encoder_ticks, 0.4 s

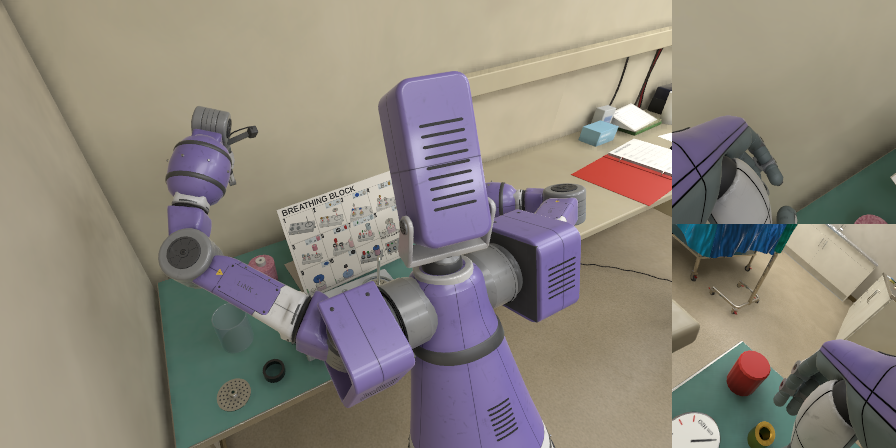R joints 93 71 -91 108 96 -107 -151, 308 -362 58, 0 0 -100, -99 -17 0, 40, tips 15 19 124, 24 74 125, 7 74 125, -10 40 66. L joints 131 45 -75 75 78 -89 29, 599 263 423, 0 0 -100, -100 0 0, 12, tips 17 -28 106, 17 -66 108, 6 -43 74, -10 -41 66. Torso joints 469. Base. Camera -296 345 910, 73 -30 -61, -43 -90 -7
3103,2857,1016,3273,3139,828,325,40,15,19,124,24,74,125,7,74,125,-10,40,66,3539,2559,1193,2906,2932,1035,2376,12,17,-28,106,17,-66,108,6,-43,74,-10,-41,66,469,0,0,2048

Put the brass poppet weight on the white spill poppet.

3092,2854,1011,3273,3129,840,328,39,15,19,124,24,74,126,7,75,126,-10,40,66,3539,2559,1193,2906,2932,1036,2376,12,17,-27,106,18,-66,108,6,-43,74,-10,-40,65,469,0,0,2048
